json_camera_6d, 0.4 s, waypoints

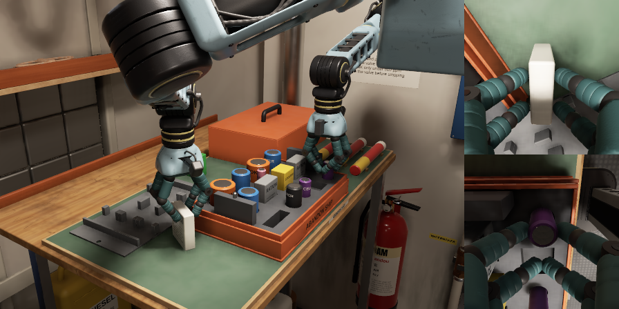R 215 28 1013, 3 93 35, 83 18 -53, 22, tips 19 -18 131, 19 20 131, -19 7 127, -19 -7 127. L -96 105 841, 1 93 36, -89 17 -43, 22, tips 19 19 131, 19 -19 131, -19 -20 130, -19 20 131. Base. Camera 1382, -1 -93 -36
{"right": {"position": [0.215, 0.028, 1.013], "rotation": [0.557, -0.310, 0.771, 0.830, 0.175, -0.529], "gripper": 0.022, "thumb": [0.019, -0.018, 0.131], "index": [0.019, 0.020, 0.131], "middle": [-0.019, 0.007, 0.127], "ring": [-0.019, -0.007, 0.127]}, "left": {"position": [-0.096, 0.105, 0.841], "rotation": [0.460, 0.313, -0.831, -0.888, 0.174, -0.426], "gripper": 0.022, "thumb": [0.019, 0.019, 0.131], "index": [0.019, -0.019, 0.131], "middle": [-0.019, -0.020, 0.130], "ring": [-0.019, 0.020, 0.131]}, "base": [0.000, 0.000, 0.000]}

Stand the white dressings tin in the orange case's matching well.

{"right": {"position": [0.215, 0.032, 1.014], "rotation": [0.557, -0.310, 0.771, 0.830, 0.174, -0.530], "gripper": 0.037, "thumb": [0.019, -0.025, 0.131], "index": [0.019, 0.026, 0.132], "middle": [-0.019, 0.022, 0.130], "ring": [-0.019, -0.022, 0.130]}, "left": {"position": [-0.096, 0.107, 0.842], "rotation": [0.460, 0.315, -0.831, -0.888, 0.174, -0.426], "gripper": 0.004, "thumb": [0.019, 0.012, 0.129], "index": [0.019, -0.008, 0.127], "middle": [-0.019, -0.009, 0.127], "ring": [-0.019, 0.009, 0.127]}, "base": [0.000, 0.000, 0.000]}
